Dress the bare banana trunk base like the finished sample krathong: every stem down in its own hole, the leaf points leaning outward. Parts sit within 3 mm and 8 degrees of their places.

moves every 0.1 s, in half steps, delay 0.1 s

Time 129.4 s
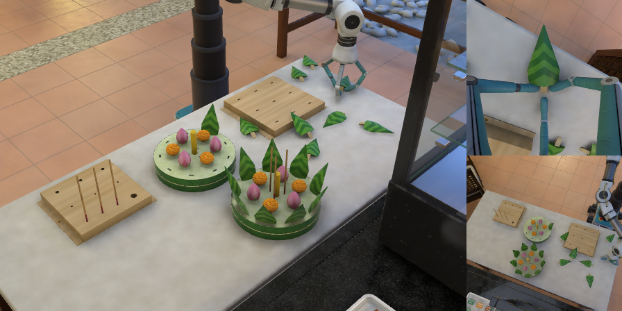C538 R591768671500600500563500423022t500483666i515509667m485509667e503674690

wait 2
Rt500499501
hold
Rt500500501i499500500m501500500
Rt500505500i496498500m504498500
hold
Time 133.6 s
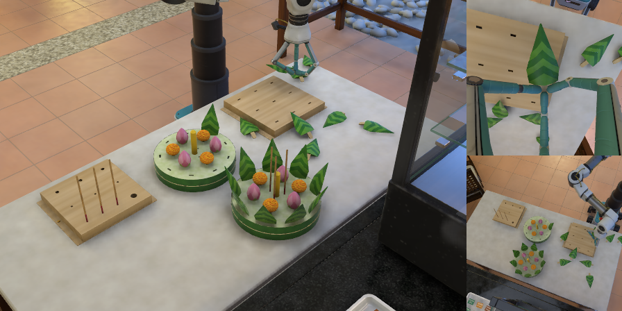C538 R547744659501600500584499554007t500488666i511506667m496503667e454659659

R413502482500412500500
R412502481500412500500
R410504481501414502500
R410506479499414502500
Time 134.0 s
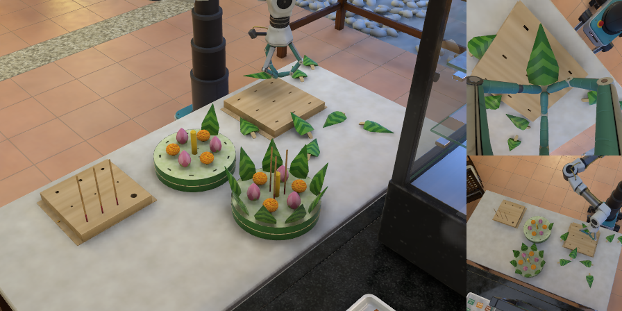C538 R532744656501600500545499589007t500488666i511506667m496503667e439655657

R410512479500416500500
R410522481500420500500
R421544484500432500500
R437564487499448502500
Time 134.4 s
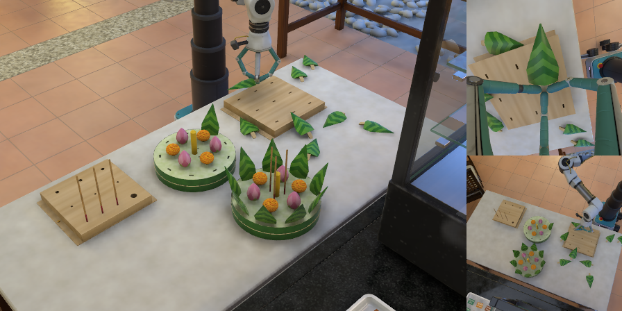C538 R516747651500600500497500600007t500488666i511506667m496503667e426654658

R462572495500468500500e483516507
R484564497i498498499m501499499
R496542501m500500499
hold
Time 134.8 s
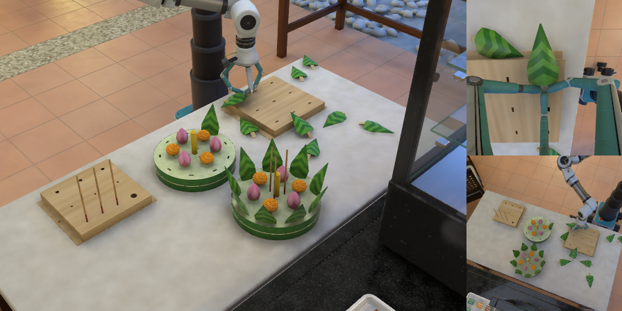C538 R510759650500600501478499598007t500488666i511506667m496503667e424656659

hold
R501498504
hold
Ri498499499
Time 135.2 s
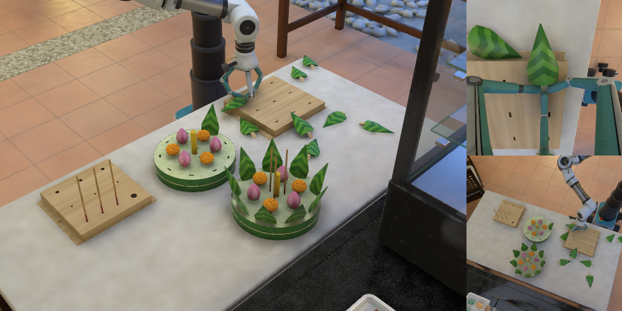C538 R510761650500600501478499598007t500488666i511506667m495503666e424657659

Rt500501500i499500500
Rt500499500i501500500m499500500
Rt500498500i502500500m499501500
Rt500498500i502501500m498501500
Rt500497500i502501500m497502500
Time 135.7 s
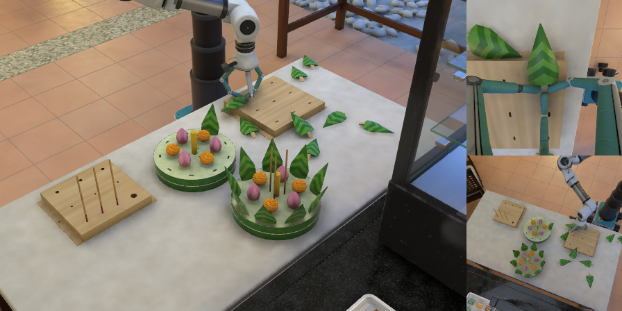C538 R510761650500600501478499598010t500486666i512507667m494504666e424657659

Rt500496500i504502500m496502500
Rt500496500
Rt500497500i502501500
hold
hold
